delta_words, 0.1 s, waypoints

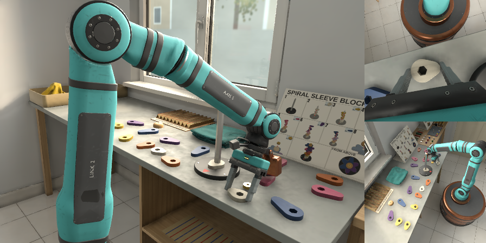R 188 450 782, -32 90 -28, -66 0 75, 70. Base. Camera 467, 1 28 96, 100 -3 0

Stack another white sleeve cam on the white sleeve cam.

R right 1 up 1 tipaway 0 close 7 B501500500
